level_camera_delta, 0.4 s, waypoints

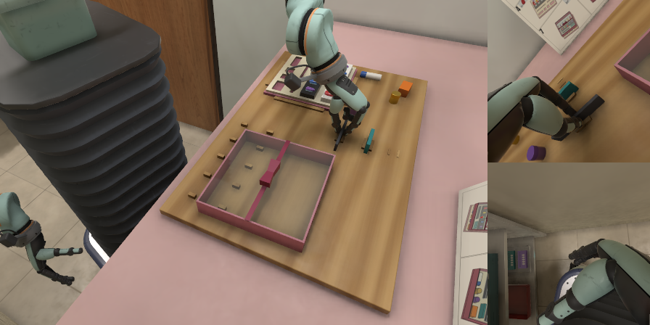R -427 704 312, 88 47 -3, -44 80 -41, 81, tips 13 -10 103, 18 89 104, 3 90 105. L 189 418 465, 0 100 1, -90 0 43, 0, tips 13 -33 104, 14 -46 105, 5 -37 56. Base. Camera 1255, -2 74 67, 100 2 0

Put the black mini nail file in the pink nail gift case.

Rt500500500i500500500m500500500 L500483500t501490496i502511496m500500498 B500500500
